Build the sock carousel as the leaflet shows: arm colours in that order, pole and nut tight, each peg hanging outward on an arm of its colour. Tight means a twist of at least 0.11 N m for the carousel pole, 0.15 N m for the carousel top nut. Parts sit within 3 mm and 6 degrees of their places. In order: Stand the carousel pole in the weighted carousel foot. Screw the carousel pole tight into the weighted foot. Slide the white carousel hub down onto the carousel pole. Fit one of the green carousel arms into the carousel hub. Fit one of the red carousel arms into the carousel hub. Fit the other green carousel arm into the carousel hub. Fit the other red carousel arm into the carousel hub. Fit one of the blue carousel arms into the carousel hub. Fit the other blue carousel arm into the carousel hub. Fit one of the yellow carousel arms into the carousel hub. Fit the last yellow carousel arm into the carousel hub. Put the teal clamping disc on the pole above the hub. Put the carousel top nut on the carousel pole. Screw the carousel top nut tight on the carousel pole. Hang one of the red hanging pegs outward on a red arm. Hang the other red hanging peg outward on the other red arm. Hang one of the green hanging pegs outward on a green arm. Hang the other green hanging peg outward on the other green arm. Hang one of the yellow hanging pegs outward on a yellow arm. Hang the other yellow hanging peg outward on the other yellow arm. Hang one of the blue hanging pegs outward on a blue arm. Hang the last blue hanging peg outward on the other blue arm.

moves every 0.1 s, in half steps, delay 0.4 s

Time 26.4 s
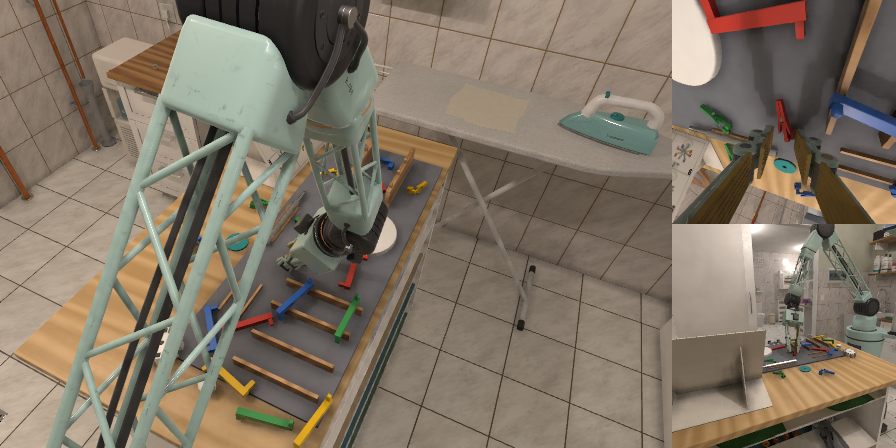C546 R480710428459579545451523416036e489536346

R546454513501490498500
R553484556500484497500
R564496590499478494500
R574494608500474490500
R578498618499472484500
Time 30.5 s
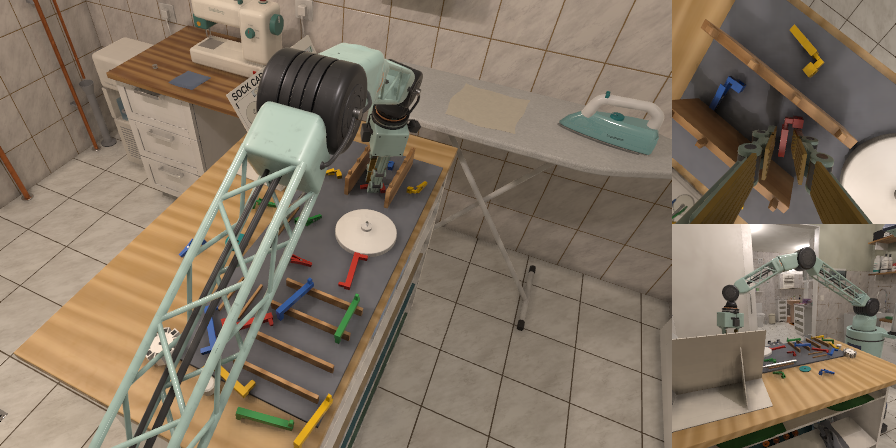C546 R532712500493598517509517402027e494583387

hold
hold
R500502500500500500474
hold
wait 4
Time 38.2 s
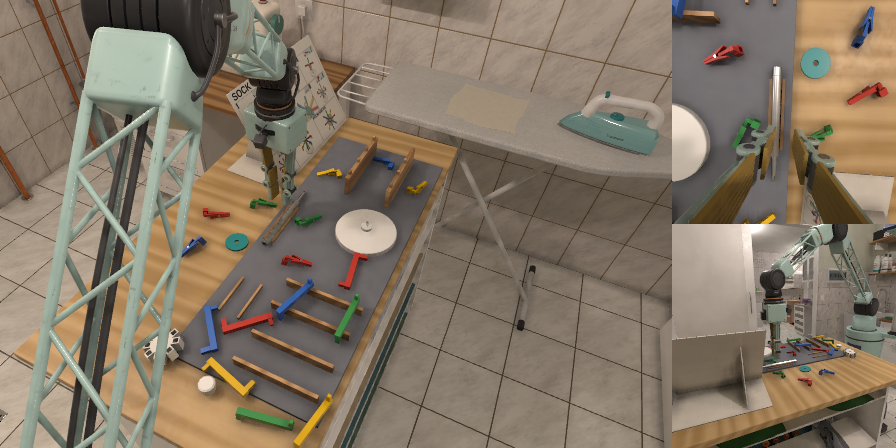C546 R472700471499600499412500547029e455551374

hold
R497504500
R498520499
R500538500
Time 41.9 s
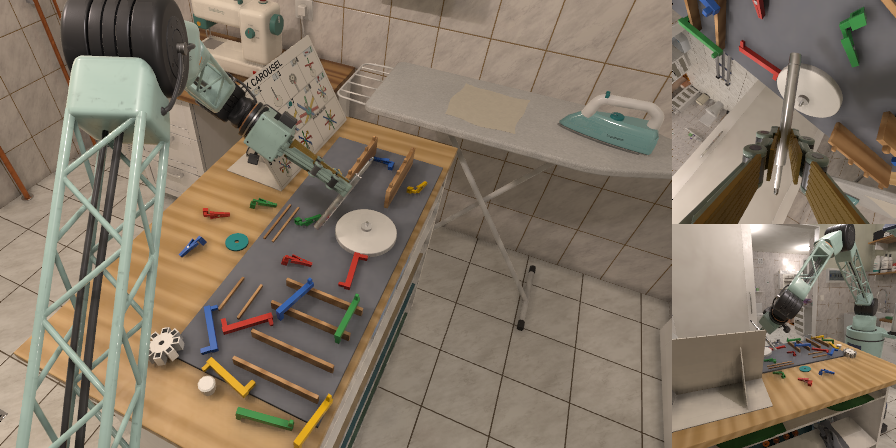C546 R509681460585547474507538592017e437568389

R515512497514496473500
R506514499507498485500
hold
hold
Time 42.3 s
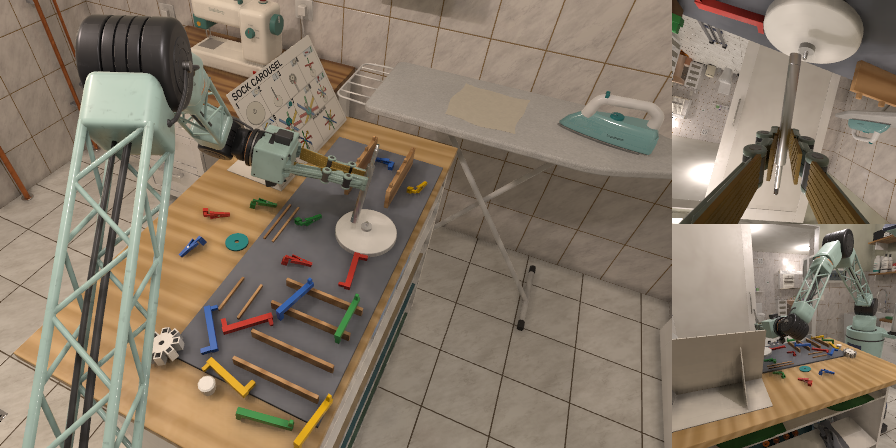C546 R519674457597511480519509598017e437577395

hold
hold
R497502500
R497506500
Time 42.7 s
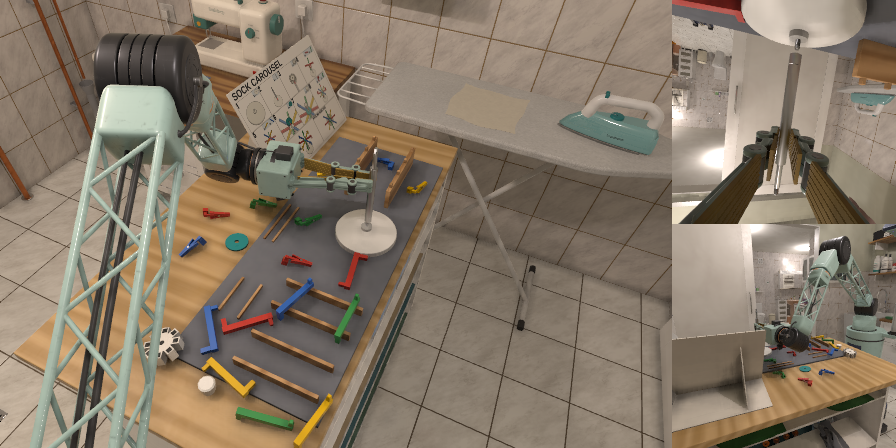C546 R521676457598499482518500598017e438584399

R499508502
R500510500
R500510500
R500512500
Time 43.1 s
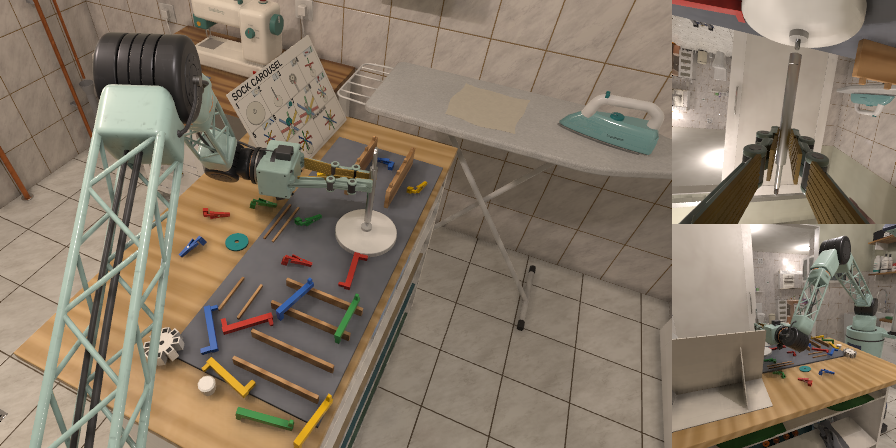C546 R521676457598500482518500598017e437583399

R500512500
R500510500
R500506500
hold
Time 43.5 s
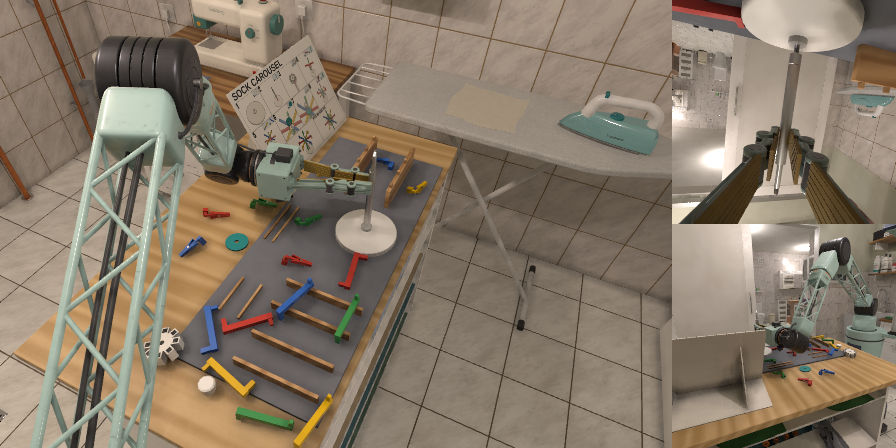C546 R521678457598499482518500598017e437585400

hold
R500500500
hold
hold
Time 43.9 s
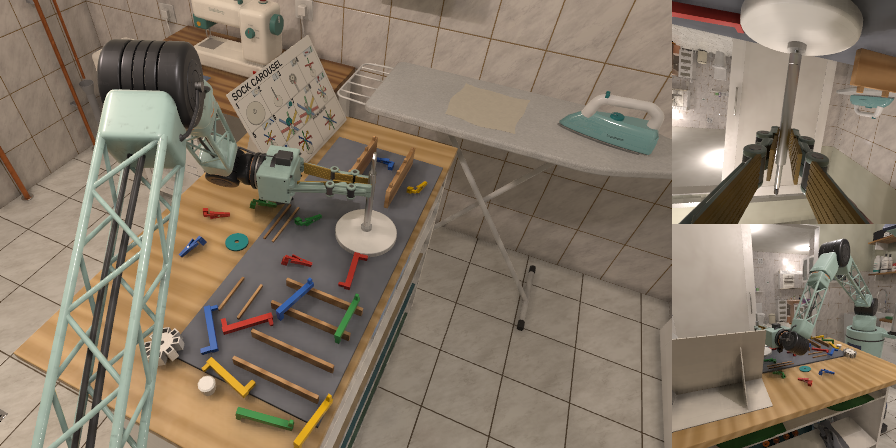C546 R521680457598499482518500598017e437586400

hold
R500500500500500500523
hold
hold
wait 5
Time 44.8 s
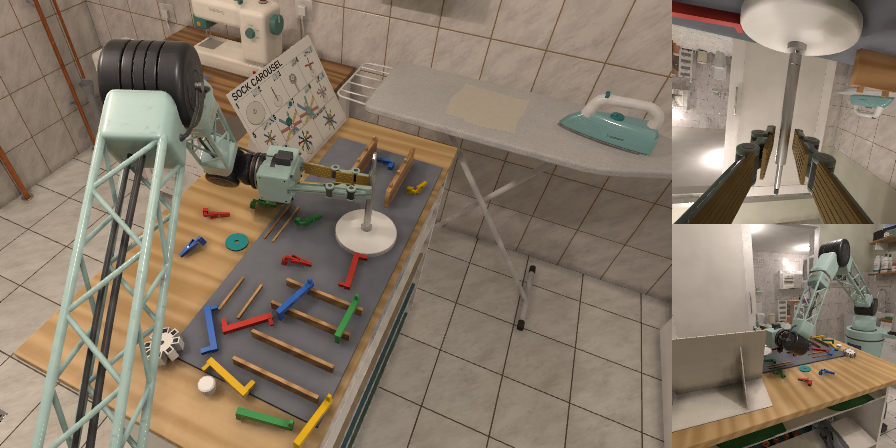C546 R521680457598499482518500598030e437586400

R489472501499504507496
R478442503501510516500
R468408503504514528500
R467394507503514538500
R473386502505514546500
R493404499506512558500
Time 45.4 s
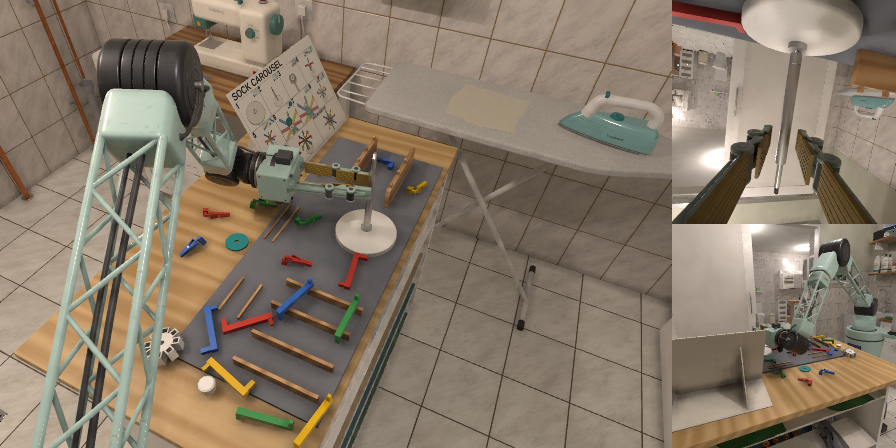C546 R520678457598500481519501598040e437585399

R512418494507508566500
R522434494509502570500
R526456495511494571500
R528478496512488570500
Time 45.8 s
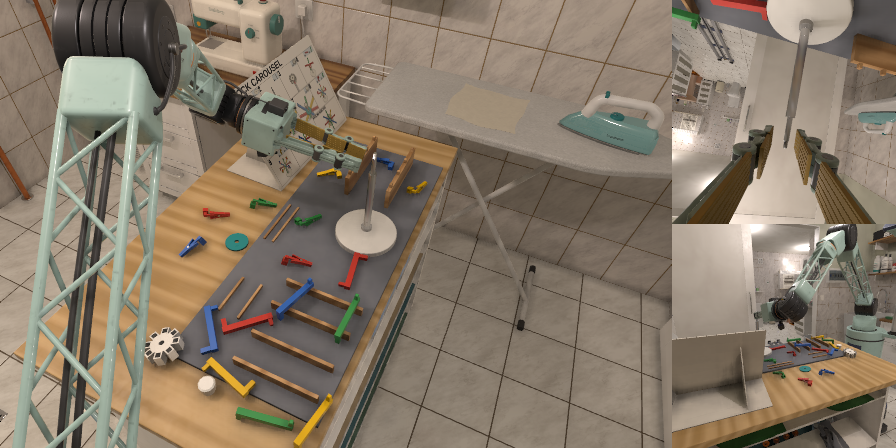C546 R513656458592526472528505596036e436564387

R528498496513484571500
R528526496516480571500
R529550495517478569500
R528570496521480564500
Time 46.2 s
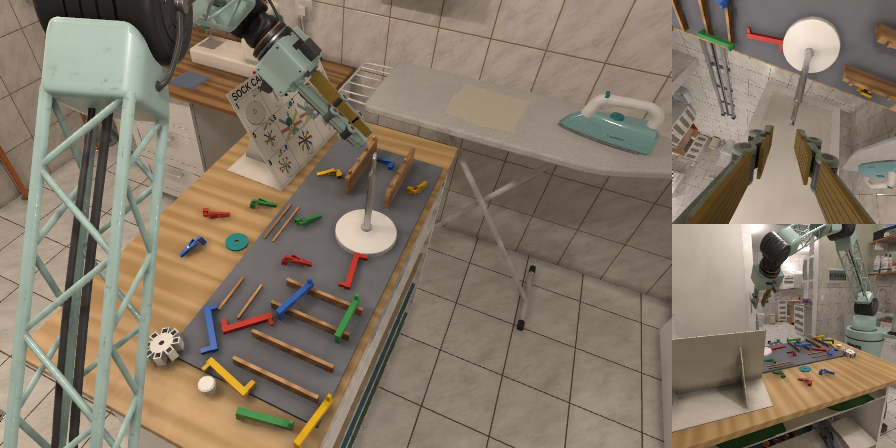C546 R516642457568568472525514596036e448545370

R527584498523484556500
R521590496519488540500
R512584497514494524500
R506552499509498512500
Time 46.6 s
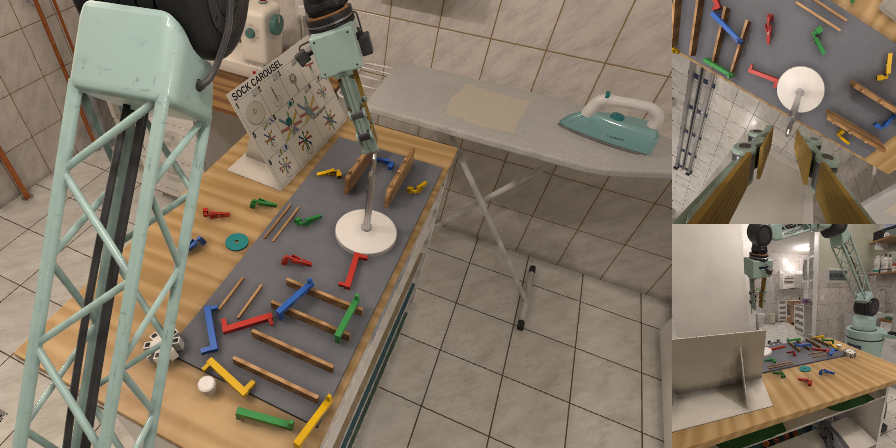C546 R521646456530594486504514599036e466537358

hold
hold
R501502498
hold
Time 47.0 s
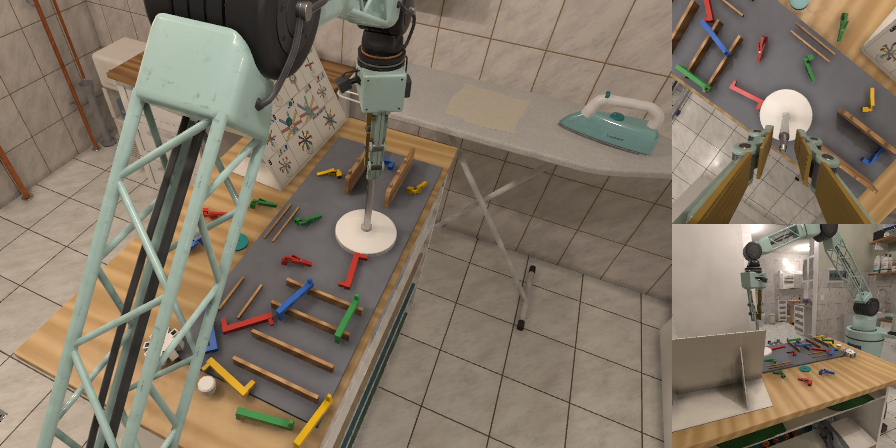C546 R526664456502600498492502600036e480539355

hold
R500508500
R500520500
R502520501
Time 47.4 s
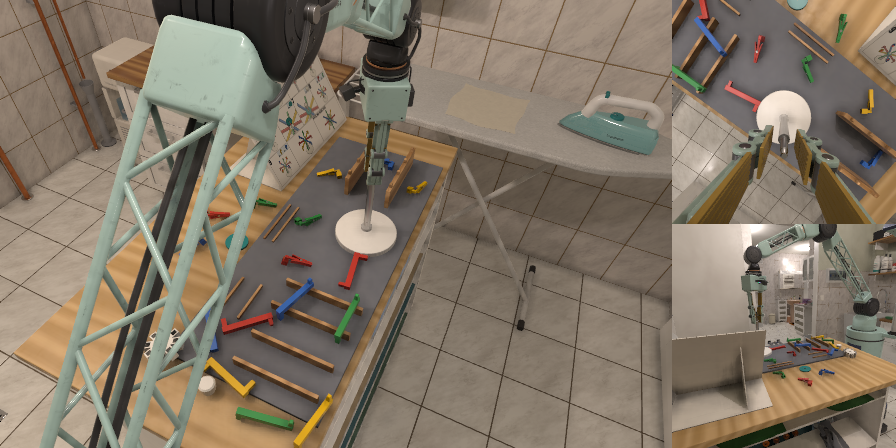C546 R526666456500600500492500600036e481539355

R501510498
hold
hold
R500500500500500500476
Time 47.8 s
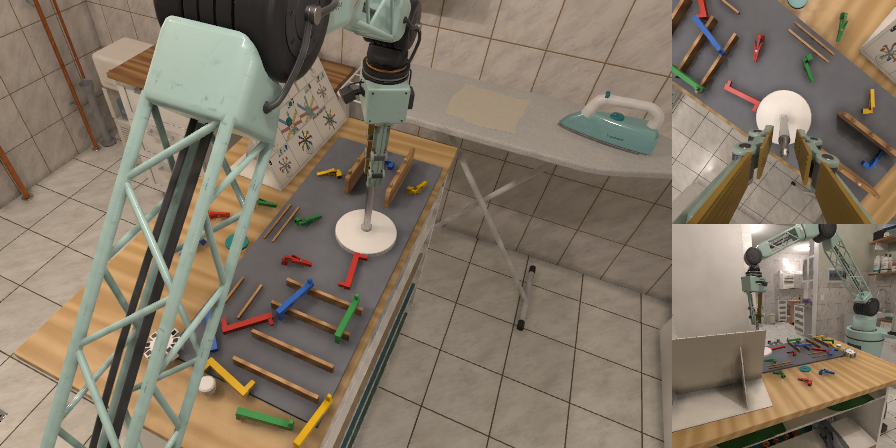C546 R526668456500600500492500600036e482540355

hold
hold
hold
hold
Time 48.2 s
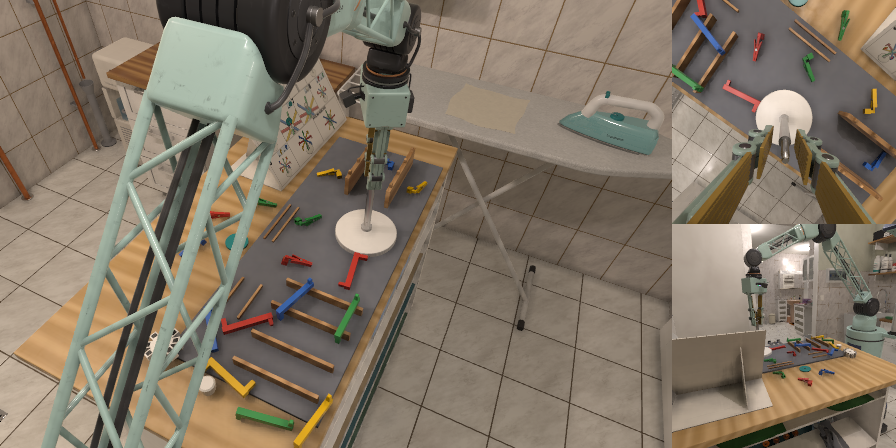C546 R526669456500600500492500600036e482540355

hold
hold
R500500500500524500493
R500500500500558500504
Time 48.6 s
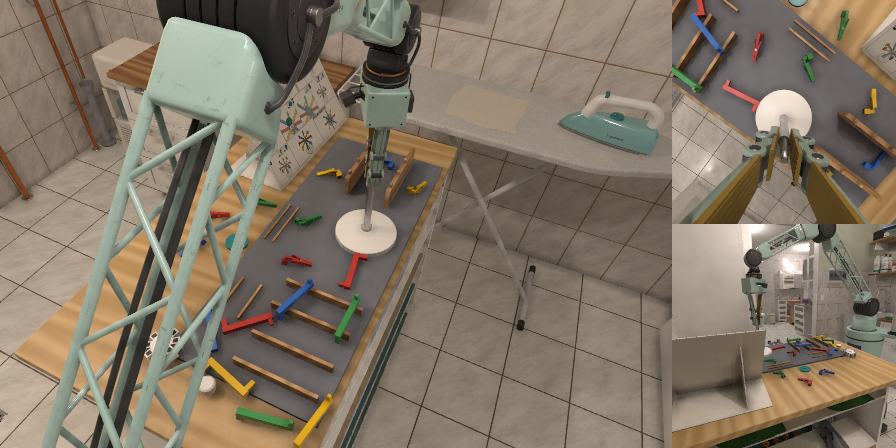C546 R526669456500600500492500600018e482540355

R500500500500576500500
R500500500500580500500
R500500500500580500500
R500500500499580502500
R500500500499580502500
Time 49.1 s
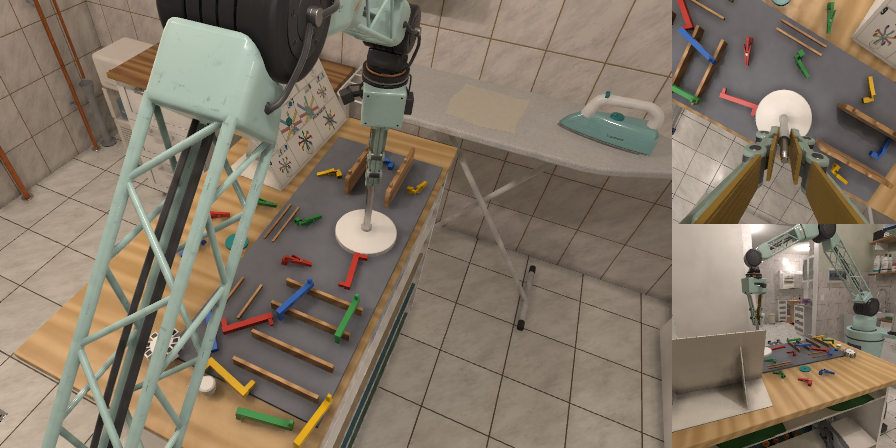C546 R526669456500600500513500599017e482540355

R500500500500580500500
R500500500500578500500
R502500501500578500500
R502500501500580500500
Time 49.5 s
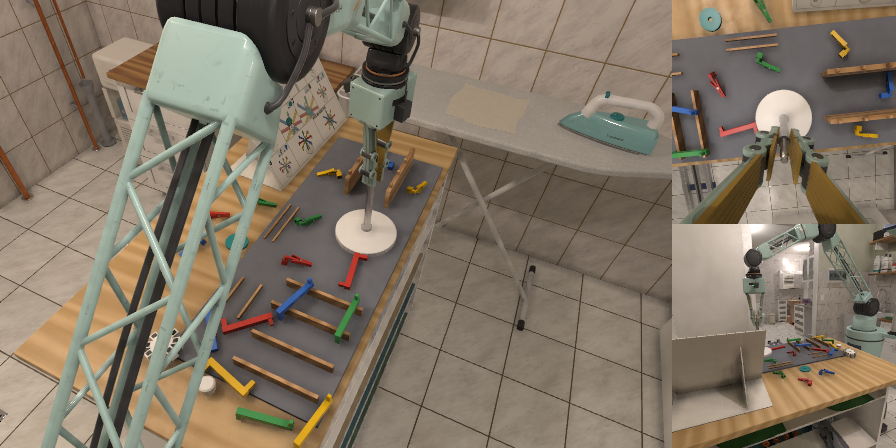C546 R526669456500600500568500573017e482540356

R502500501500580500500
R502500501500580500500
R502500501500580500500
R502500501500580500500
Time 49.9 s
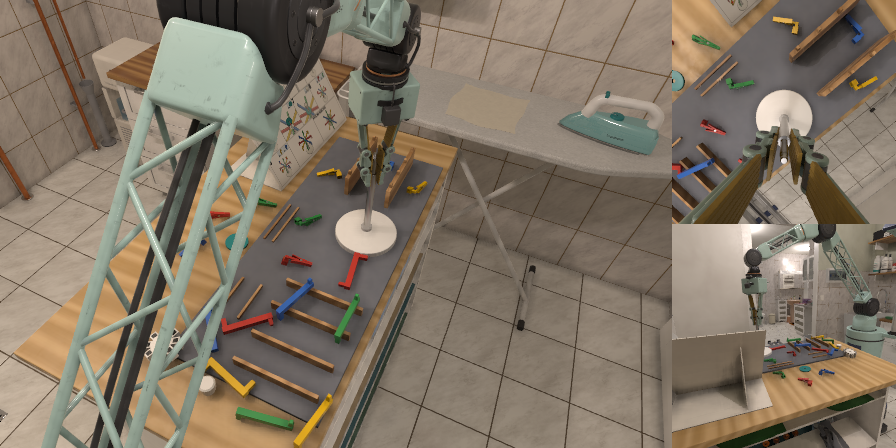C546 R526669456500600500598500521017e482540356

R502500501500580500500
R503500500500580500500
R503500500500580500500
R503500500500580500500
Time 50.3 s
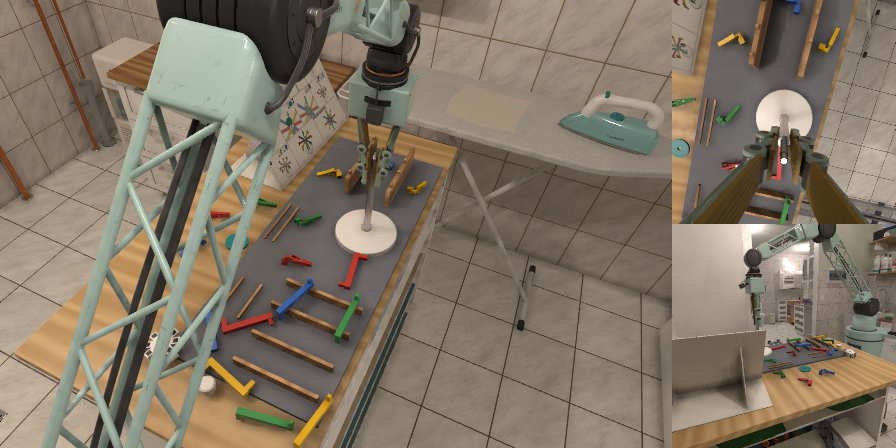C546 R526669456500600500592500460017e482540356

R503500500500580500500
R503500500498580499500
R503500500498580499500
R503500500498580499500
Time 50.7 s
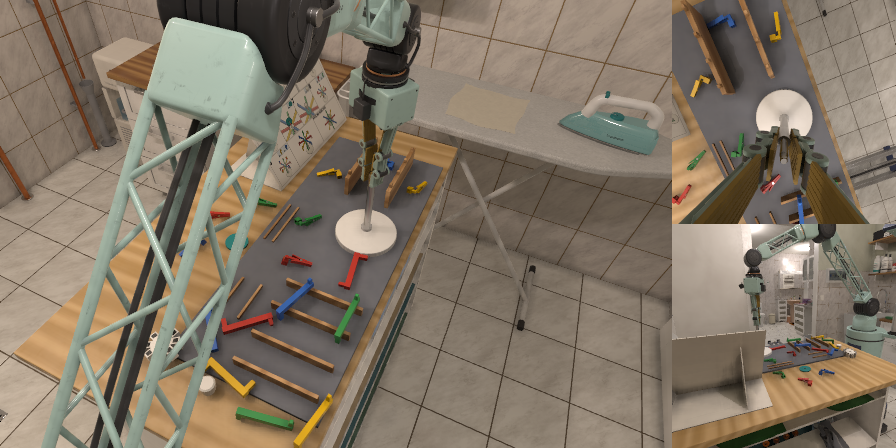C546 R526669456499600500552500415017e482540356

R504500498500580500500
R504500498500580500500
R504500498498580499500
R504500498498580499500
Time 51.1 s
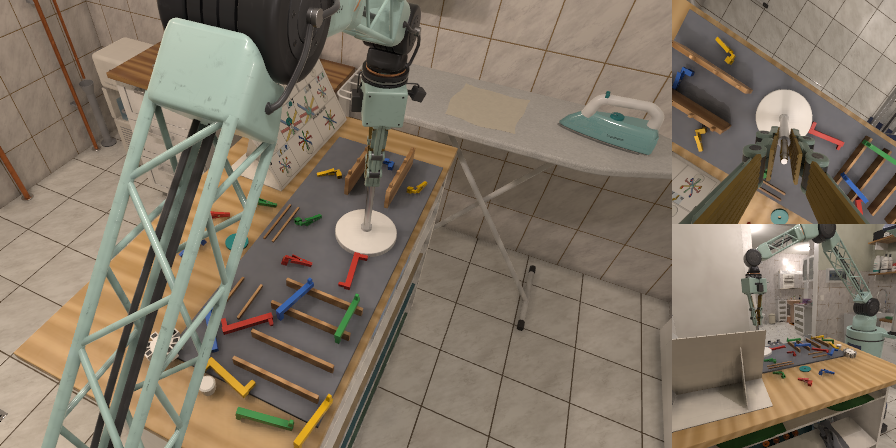C546 R526669456499600500493500400017e482540356

R504500498498580499500
R502500497498580499500
R502500497498580499500
R502500497500580500500
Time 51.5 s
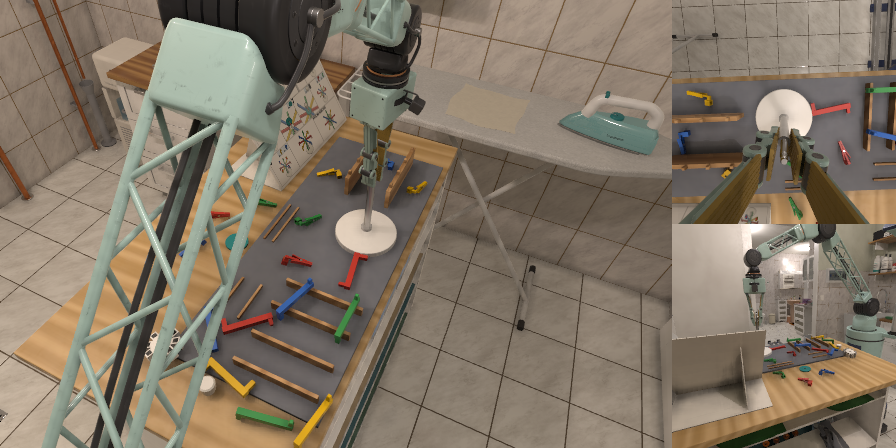C546 R526670456499600500437500423017e482540356

R502500497500580500500
R502500497498566499500
R502500497498536499500
hold
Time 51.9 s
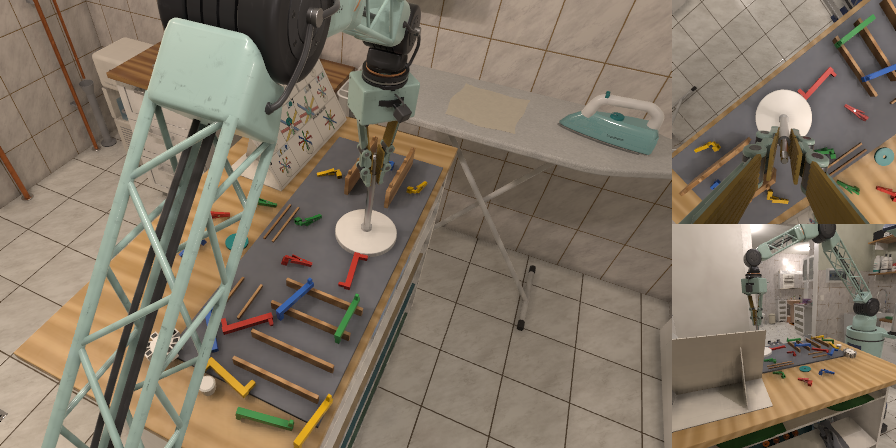C546 R526670456499600500404500474017e482540356

hold
R500500500500500500500
hold
hold
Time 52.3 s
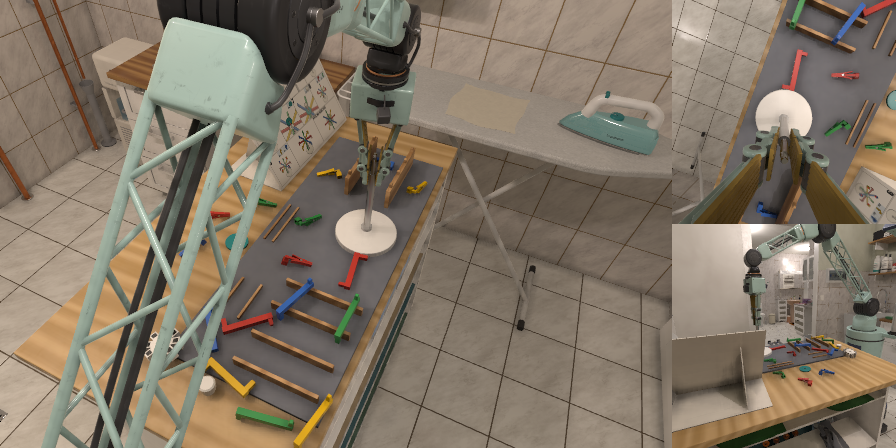C546 R526670456500600500402500520017e482540356

hold
R501500498500500500514
R500500500500500500511
hold
R500500500
hold
R500500500500478500500
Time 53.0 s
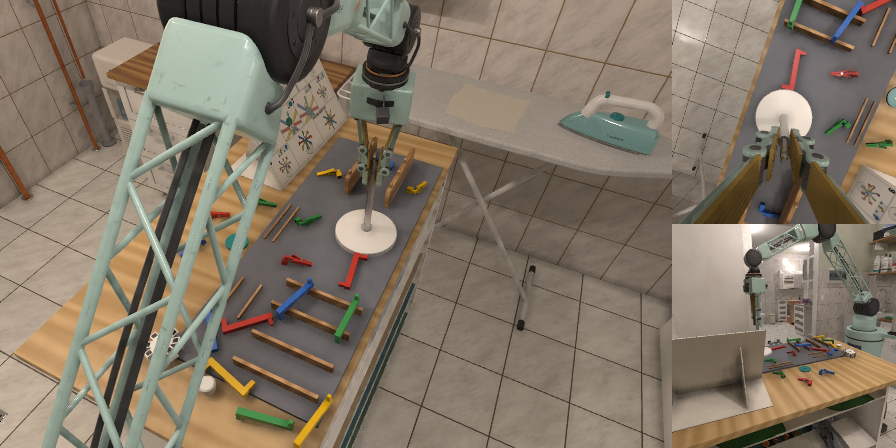C546 R526670456500600501402500521017e482540356

R500500500498446499500
R501500498498426499500
R501500498500422500500
R501500498500420500500
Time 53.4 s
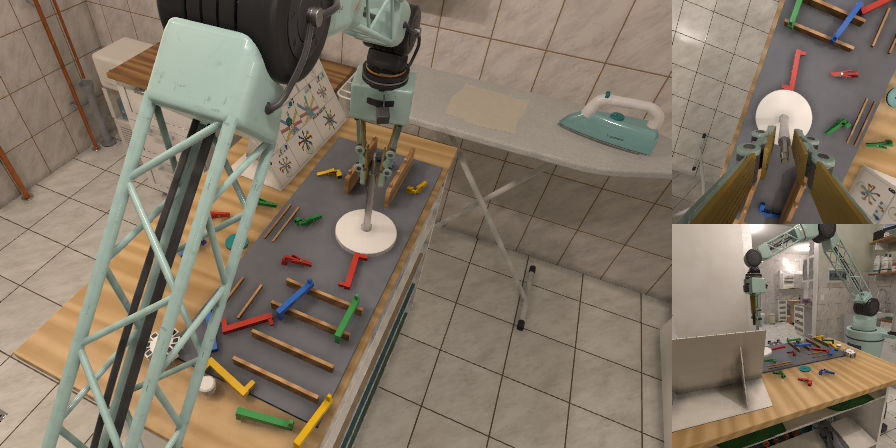C546 R526670456500600501402500521029e482540355

R500500500500420500500
R499502502500420500500
R500500500500422500500
R500500500500422500500
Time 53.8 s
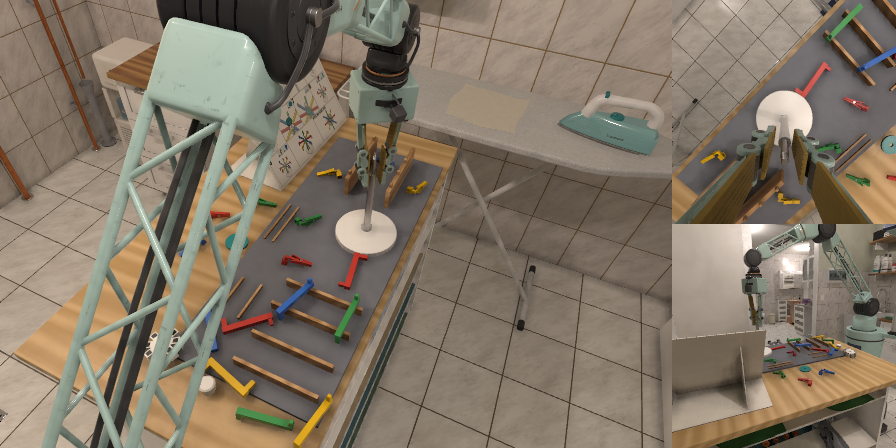C546 R526670456500600500402500479029e482540356

R500500500500420500500
R500500500500420500500
R500500500500422500500
R500500500500420500500
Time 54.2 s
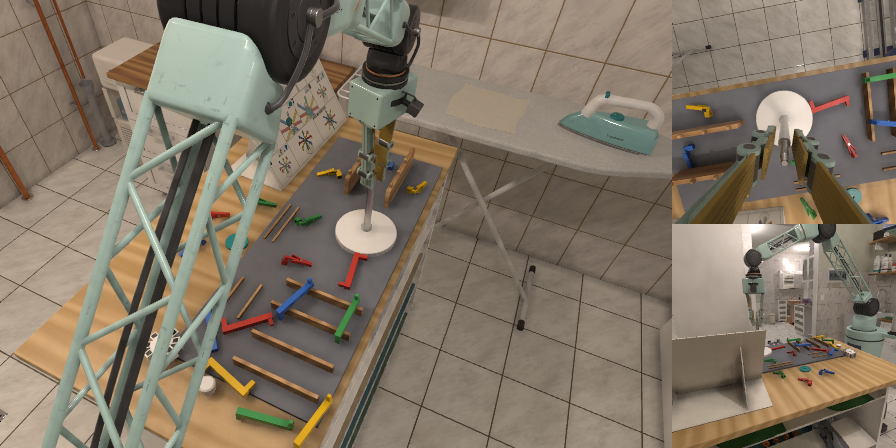C546 R526670456500600500432500426029e482540356

R500500500500420500500
R500500500500422500500
R500500500500420500500
R500500500500420500500
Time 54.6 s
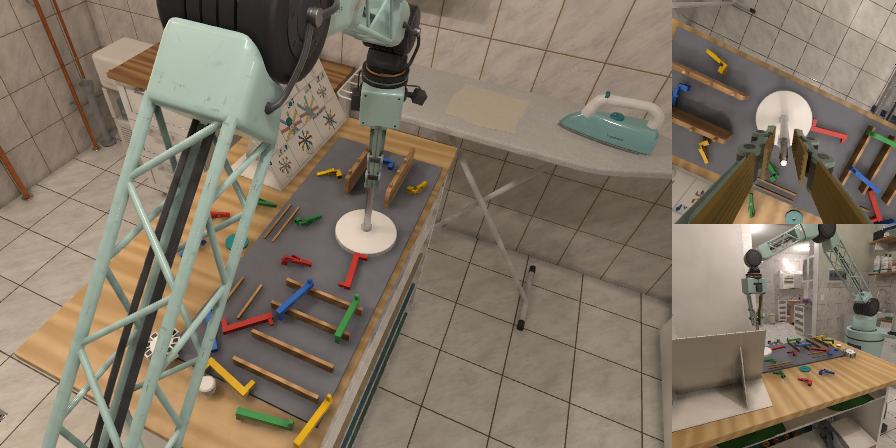C546 R526670456500600500494500400029e482540356

R500500500500422500500
R500500500500422500500
R500502500500420500500
R500500500500420500500
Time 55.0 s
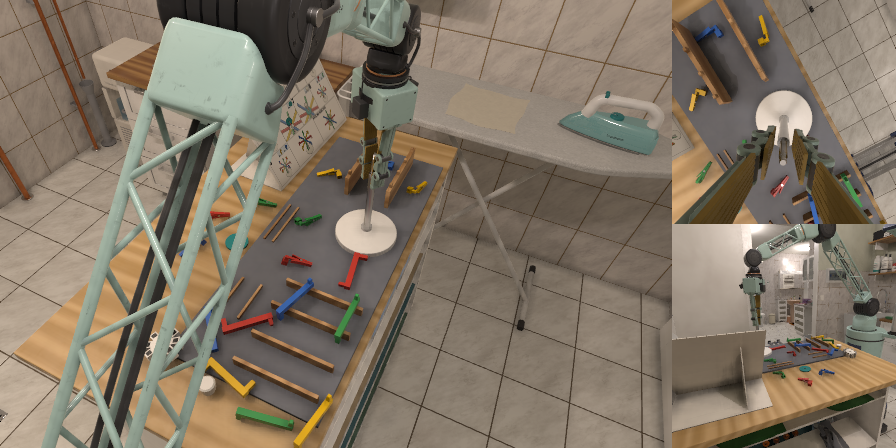C546 R526670456500600500553500415029e482540356

R500500500500420500500
R500500500500420500500
R501500498500420500500
R501500498500422500500
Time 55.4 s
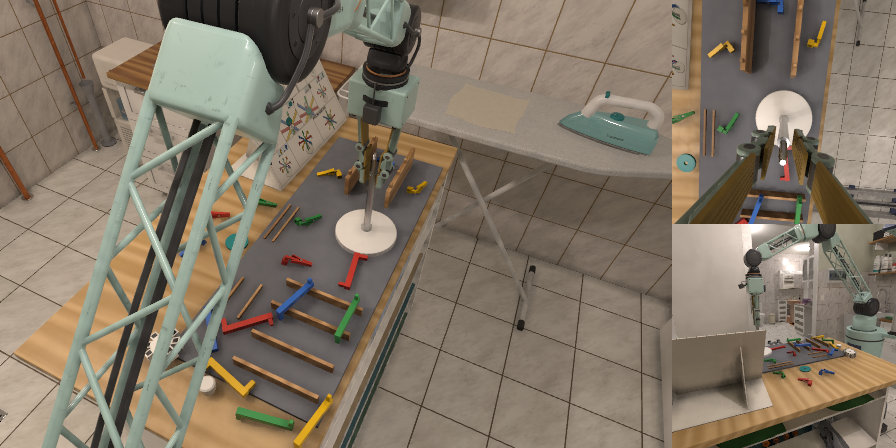C546 R526670456500600500592500461029e482540356

R500500500500420500500
R499500502501420498500
R500500500501422498500
R500500500500422500500
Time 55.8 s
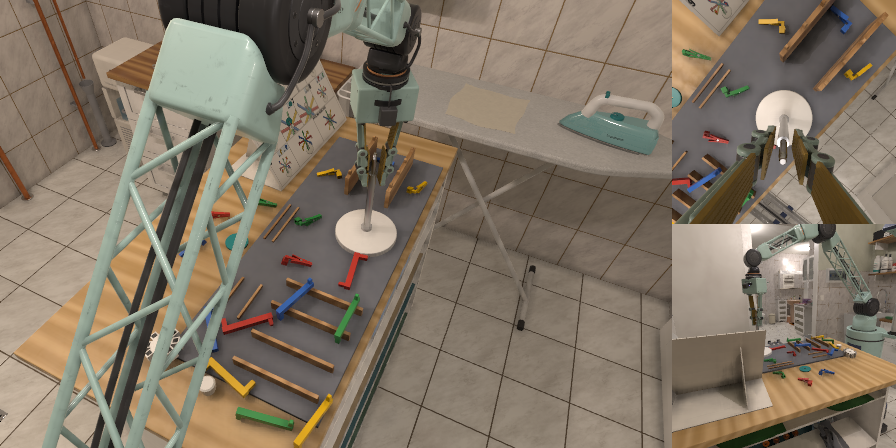C546 R526670456500600500599500514029e482541356

R500500500500420500500
R500500500500420500500
R500498500500420500500
R500500500500420500500
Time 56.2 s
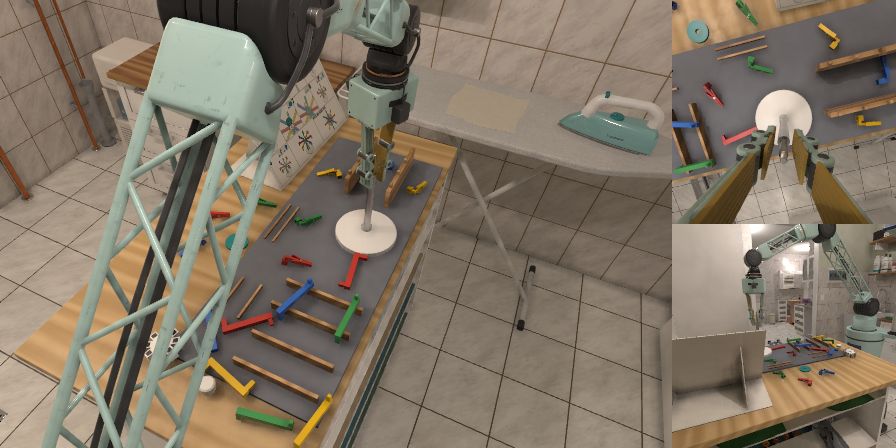C546 R526670456500600500567500574029e482540356

R500500500500422500500
R500500500500422500500
R500502500500420500500
R500500500500420500500
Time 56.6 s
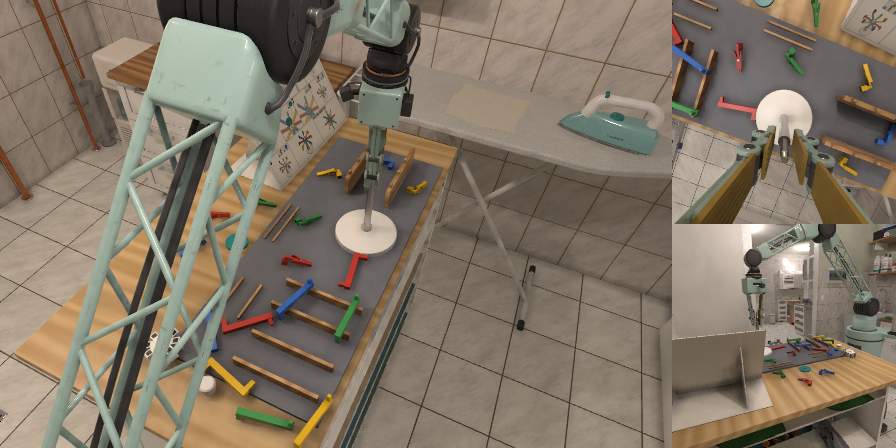C546 R526670456500600500512500599029e482540356

R500500500500422500500
R500500500500444500500
hold
R500500500500496500500
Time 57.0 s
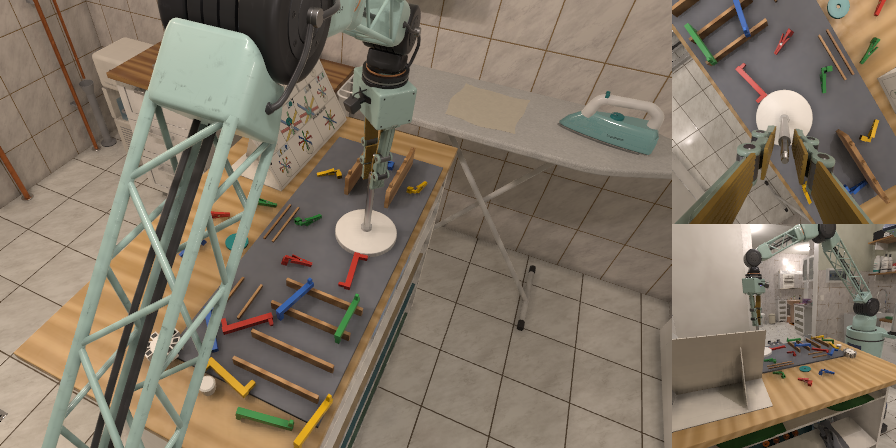C546 R526670456500600500460500592029e482540356

R500500500
hold
R500500500500502500484
hold
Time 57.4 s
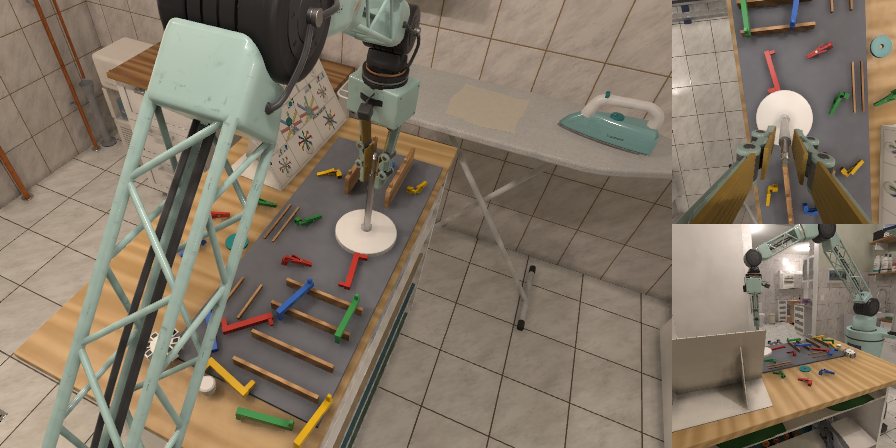C546 R526670456500600500422500563029e482540356

hold
hold
hold
R501500498500524500500
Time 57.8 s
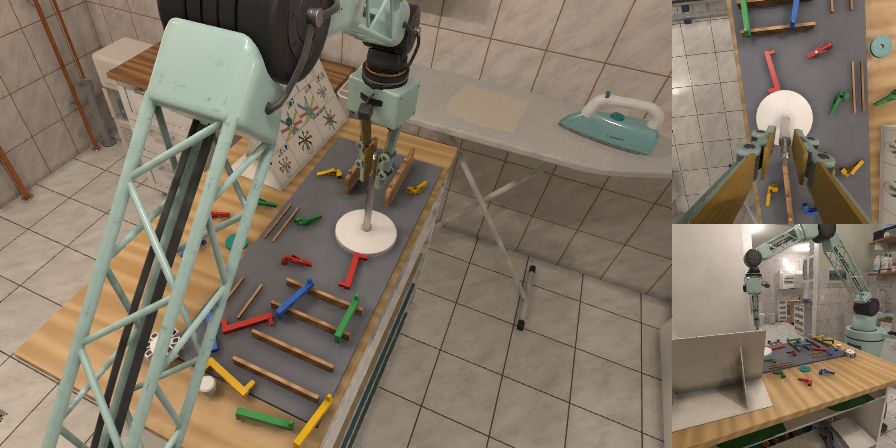C546 R526670456500600500422500563026e482540356

R501500498500558500493
R501500498500576500504
R501500498500580500500
R501500498500580500500
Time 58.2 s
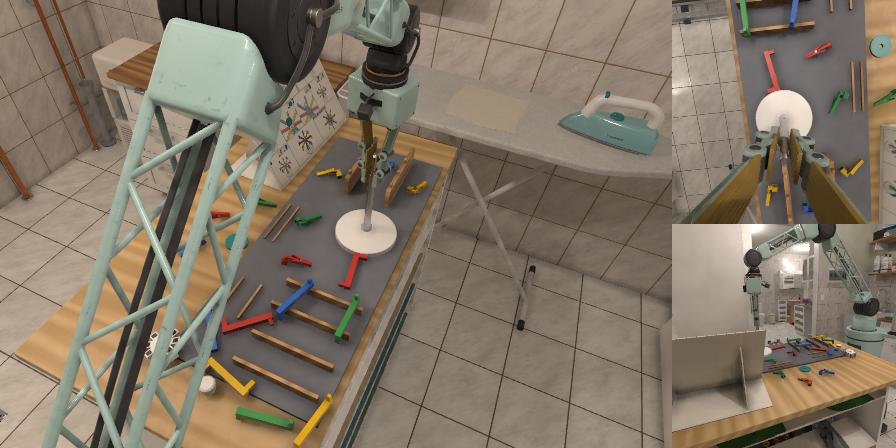C546 R526670456500600500424500564017e482540356

R501500498500582500500
R501500498500582500500
R500500500500582500500
R500500500500580500500
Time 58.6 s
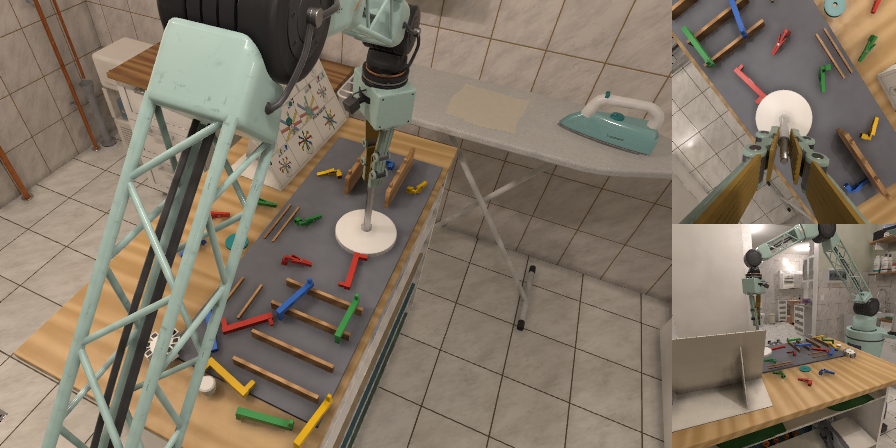C546 R526670456500600500463500593017e482540356

R500500500500580500500
R501500498500580500500
R503500500500580500500
R502500501500580500500
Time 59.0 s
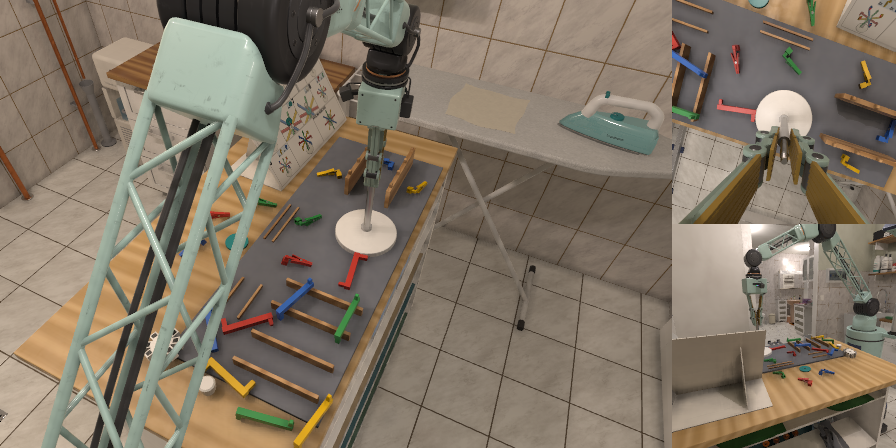C546 R526670456500600500531500595017e482540356

R500500500500580500500
R500500500500580500500
R502500501500580500500
R502500501500580500500
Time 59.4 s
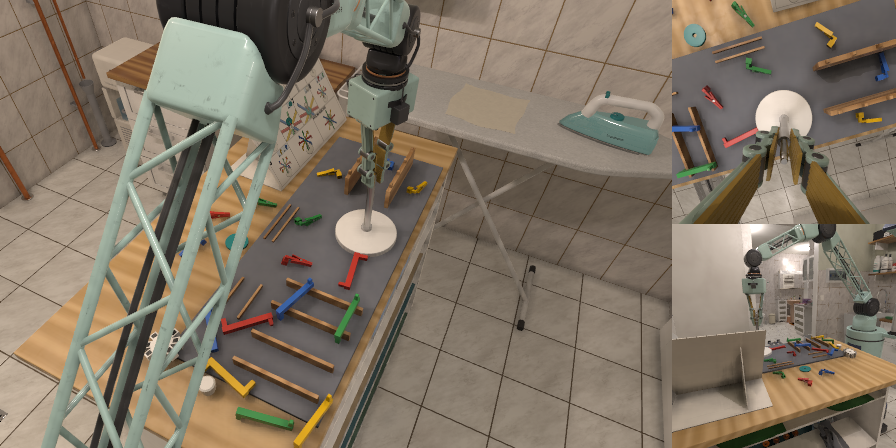C546 R526670456500600500580500560017e482540356

R503500500500578500500
R503500500500578500500
R502500501500580500500
R502500501500580500500
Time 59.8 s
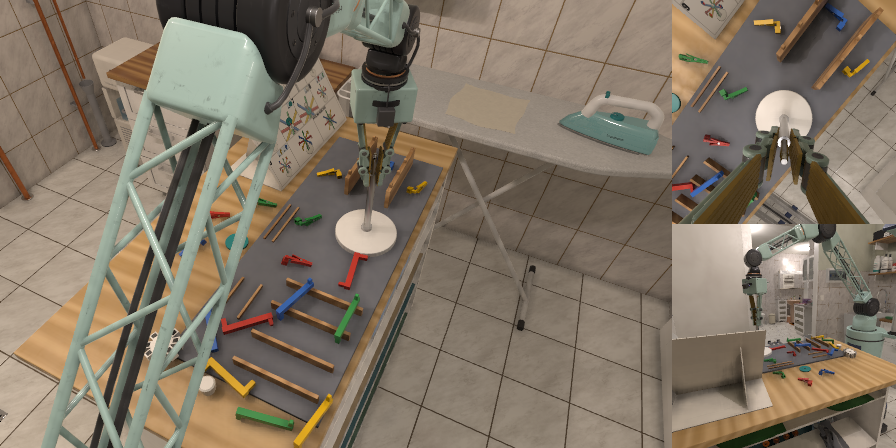C546 R526670456500600500600500510017e482540356

R503500500500580500500
R503500500500580500500
R503500500500580500500
R503500500500580500500
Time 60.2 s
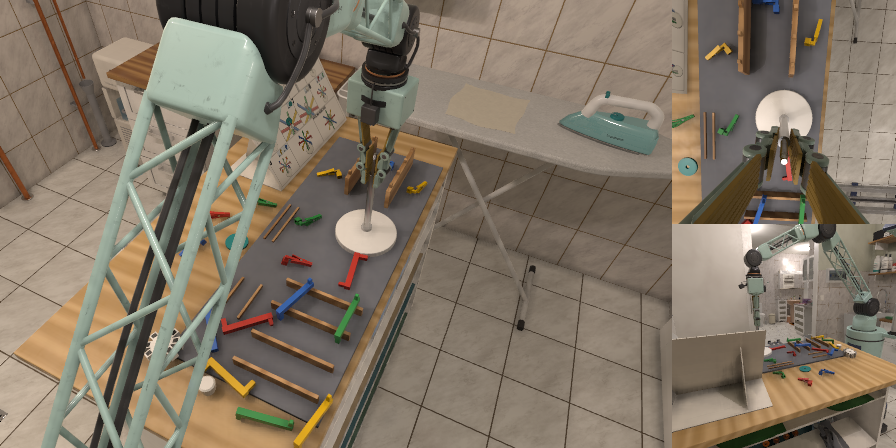C546 R526670456500600500583500444017e482540356

R503500500500580500500
R503500500500580500500
R503500500500580500500
R503500500500580500500
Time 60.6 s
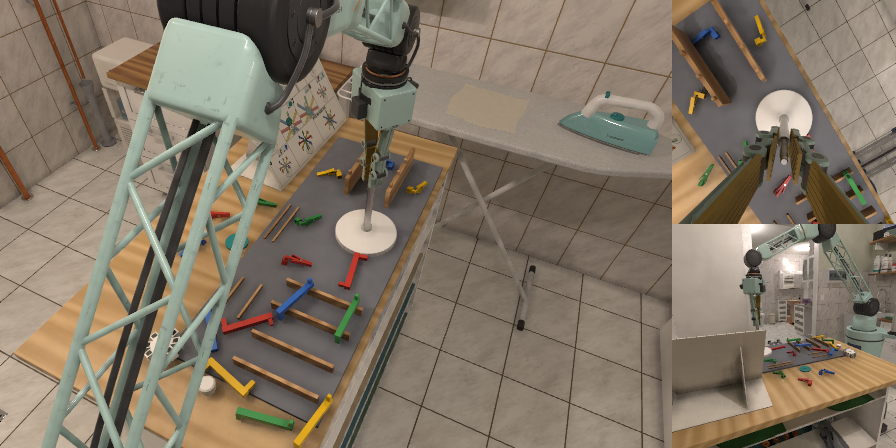C546 R526670456500600500536500407017e482540356

R503500500500580500500
R503500500498580499500
R503500500498578499500
R503500500498580499500
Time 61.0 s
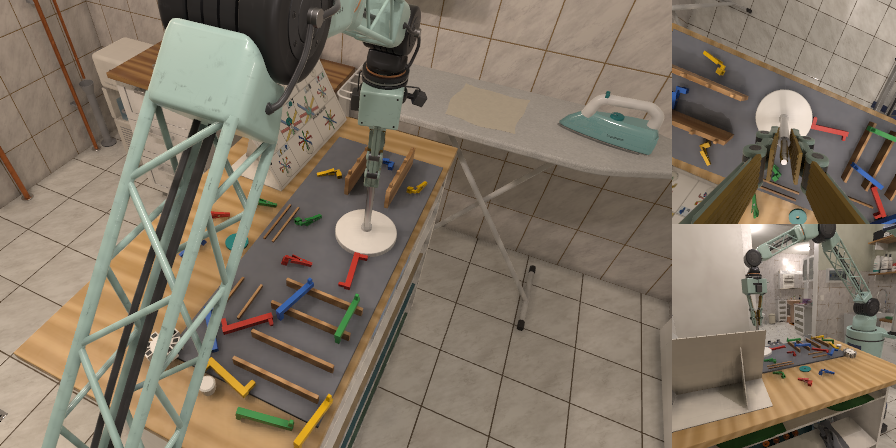C546 R526670456499600500475500403017e482541356

R501500498500580500500
R501500498500580500500
R501500498500580500500
R501500498500578500500
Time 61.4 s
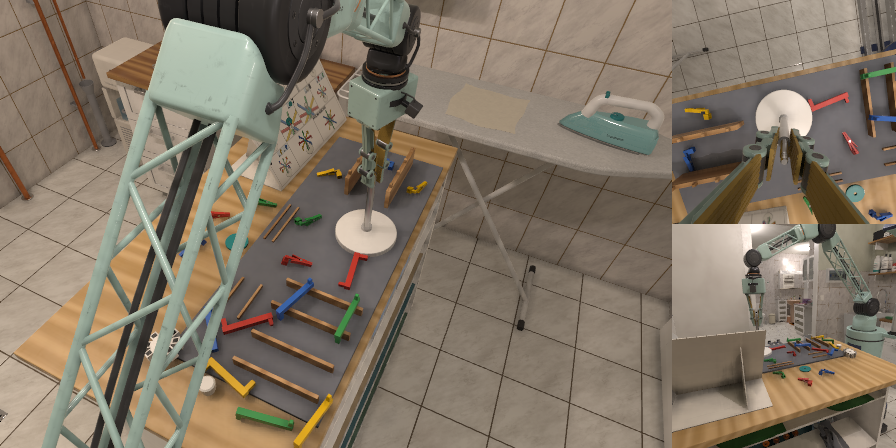C546 R526670456500600500424500435017e482541356

R501500498500576500500
R501500498500550500500
hold
hold
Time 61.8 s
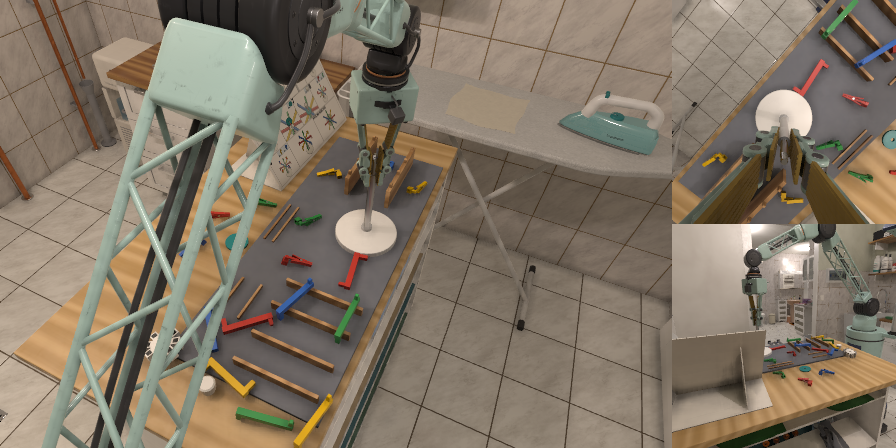C546 R526670456500600500401500483017e482540356

hold
R501500498498498499515
R501500498498498499511
hold
